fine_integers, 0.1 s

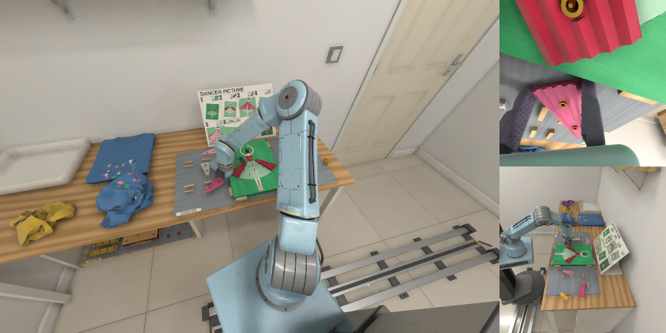R 502 0 24, -4 15 -99, -92 -40 -2, 52. Base. Camera 9 146 665, 59 -33 -73, -49 -87 0
50160,34,2442,-25357,16647,1802,5222,0,0,0

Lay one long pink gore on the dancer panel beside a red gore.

50156,48,4043,-25431,16696,1665,4927,-1,-1,0
